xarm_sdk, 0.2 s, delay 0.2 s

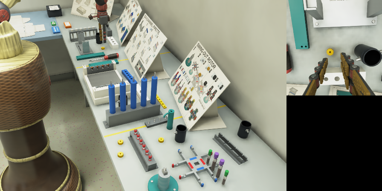R 618 477 72, 0 0 -100, -2 100 0, 35. Base. Camera 206 -1293 886, 31 75 -59, 93 -36 3
arm.set_servo_cartesian([617.9, 477.3, 71.9, -179.9, 0.1, -179.0])
arm.set_gripper_position(228)
base.move(0.0, 0.0, 0.0)

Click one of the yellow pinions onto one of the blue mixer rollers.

arm.set_servo_cartesian([609.7, 468.9, 56.3, -179.9, 0.1, -179.0])
base.move(-0.1, 0.1, 0.0)
